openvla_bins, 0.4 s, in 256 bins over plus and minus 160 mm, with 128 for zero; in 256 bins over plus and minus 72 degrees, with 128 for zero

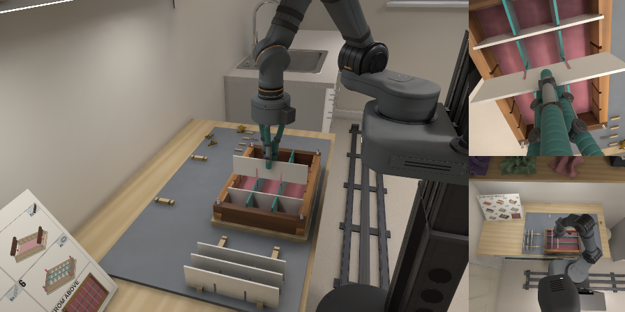R 99 18 982, 4 86 51, -98 14 -16, 8. Base. Camera 671, -3 -86 -50

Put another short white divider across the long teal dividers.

128 136 133 127 128 128 0 128 128 128
